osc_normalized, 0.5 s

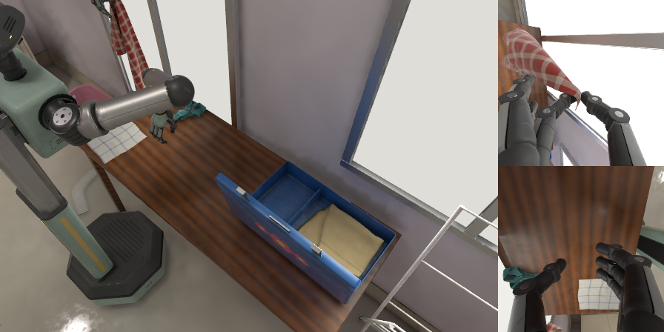R 415 -197 221, 0 0 -100, -100 0 0, 45, tips 0 -32 145, 23 31 146, 0 31 146, -23 31 146. L 565 174 666, 71 -1 -70, 70 0 71, 0, tips 0 8 145, 23 -77 146, 0 -7 148, -23 -78 145. Base. Camera -184 -1181 1452, 46 39 -80, 65 -76 0

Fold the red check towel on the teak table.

[0.045, 0.045, 0.036, 0.079, 0.002, 0.004, 0.29, 0.000, 0.000, 0.000, 0.000, 0.000, 0.000, 0.000, 0.000, 0.000, 0.000, 0.000, 0.000, -0.016, -0.017, 0.017, 0.000, 0.000, 0.000, 1.00, 0.000, 0.000, 0.000, 0.000, 0.000, 0.000, 0.000, 0.000, 0.000, 0.000, 0.000, 0.000, 0.000, 0.000, 0.000]
